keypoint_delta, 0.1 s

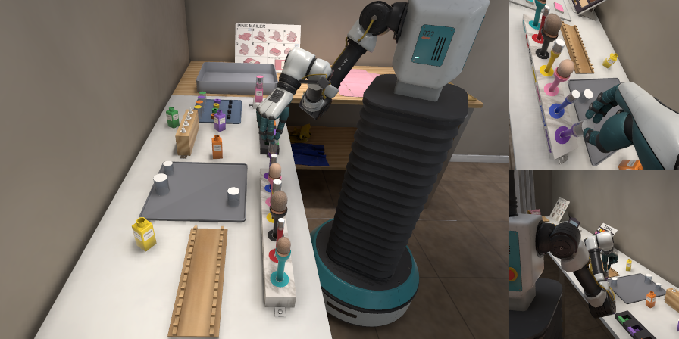R 72 439 800, 0 100 0, -70 0 -71, 13, tips 15 33 124, 24 62 125, 7 62 125, -10 40 66, -21 39 60. Base. Camera 620, 2 57 82, 100 -3 0

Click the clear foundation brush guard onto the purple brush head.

R500501500490499490509499509t501508497i499496499m499495498r500500498l500500497 B500500500
